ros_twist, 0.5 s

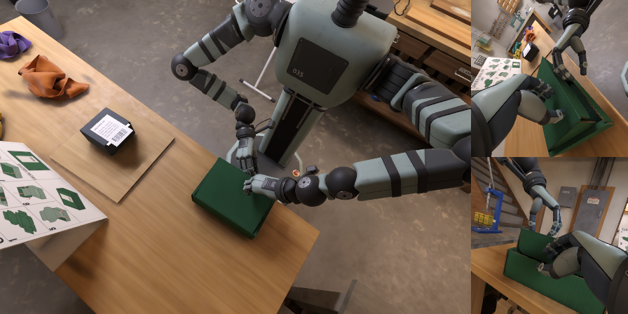R 388 12 92, 36 71 -60, 85 2 53, 20, tips 13 23 104, 18 56 105, 4 56 105, -11 57 103. L 448 58 134, 0 0 -100, -13 99 0, 35, tips 13 -15 104, 17 -63 106, 4 -64 105, -11 -64 102. Base. Camera 718 62 805, -42 -17 -89, -55 83 11

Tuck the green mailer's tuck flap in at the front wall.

right_twist: {linear: {x: -0.045, y: -0.048, z: 0.015}, angular: {x: 0.00, y: 0.00, z: 0.01}}
right_gripper: {position: 0.020}
right_thumb: {thumb_x: 0.000, thumb_y: 0.000, thumb_z: 0.000}
right_index: {index_x: 0.000, index_y: 0.000, index_z: 0.000}
right_middle: {middle_x: 0.000, middle_y: 0.000, middle_z: 0.000}
right_ring: {ring_x: -0.001, ring_y: -0.003, ring_z: -0.002}
left_twist: {linear: {x: -0.018, y: -0.002, z: -0.033}, angular: {x: 0.00, y: 0.00, z: 0.01}}
left_gripper: {position: 0.036}
left_thumb: {thumb_x: 0.000, thumb_y: 0.000, thumb_z: 0.000}
left_index: {index_x: 0.000, index_y: 0.000, index_z: 0.000}
left_middle: {middle_x: 0.000, middle_y: 0.000, middle_z: 0.000}
left_ring: {ring_x: 0.000, ring_y: 0.000, ring_z: 0.000}
cmd_vel: {linear: {x: 0.000, y: 0.000}, angular: {z: 0.000}}
